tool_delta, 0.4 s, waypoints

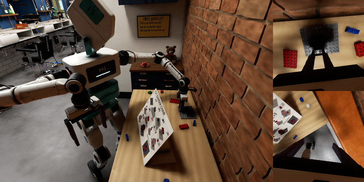R -227 501 458, 0 100 0, -72 0 -69, 128. L 336 794 961, 0 100 0, -5 0 -100, 30. Base. Camera 819, -2 53 85, 100 5 0

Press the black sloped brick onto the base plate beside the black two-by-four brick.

R501499500500500500500 L500500500500500500514 B500500500
